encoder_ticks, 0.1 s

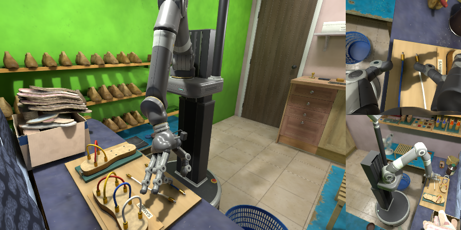R joints -35 49 -6 116 97 36 -83, 481 384 60, 8 56 -82, 99 3 12, 49, tips 0 -37 159, 30 125 157, 0 35 161, -30 125 156. Torso joints 797. Base. Camera 861 732 498, -66 -66 -36, -71 70 3
1651,2607,1984,3366,3149,2458,1106,49,0,-37,159,30,125,157,0,35,161,-30,125,156,797,0,0,2048

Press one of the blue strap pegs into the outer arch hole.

1651,2608,1983,3365,3149,2459,1105,50,0,-38,160,30,125,157,0,35,162,-30,124,157,797,0,0,2048
